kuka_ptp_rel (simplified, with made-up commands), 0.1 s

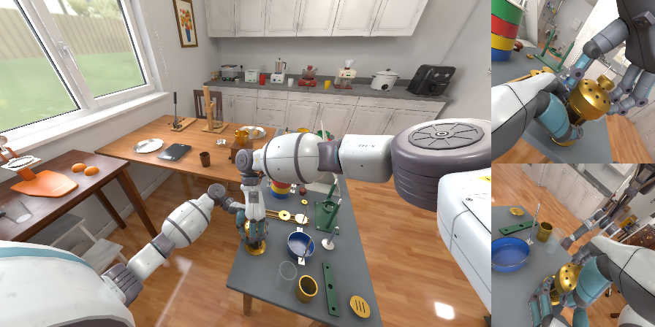R joints 116 -8 -117 77 -51 89 44, 531 200 133, -1 1 -100, -85 -52 0, 72, tips 25 11 154, 31 104 154, 6 104 155. L joints 29 31 -5 91 102 -88 -10, 534 198 53, -60 -68 -42, -75 66 0, 49, tips 21 -20 153, 30 -89 154, 6 -91 154. Torso joints 482. Base. Camera 189 43 701, 70 41 -59, 51 -86 0

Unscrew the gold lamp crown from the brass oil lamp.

R: PTP_REL {A1 -0.26, A2 0.49, A3 0.95, A4 0.31, A5 -0.75, A6 0.65, A7 0.54}
R: GRIP(56.9)
R: SET_index({index_x -0.4, index_y 0.9, index_z 0.4})
R: SET_middle({middle_x -0.5, middle_y 1.0, middle_z -0.1})
L: PTP_REL {A1 0.08, A2 0.03, A3 0.03, A4 0.17, A5 0.01, A6 0.01, A7 0.15}
L: GRIP(34.3)
SET_torso({t1 -0.9})
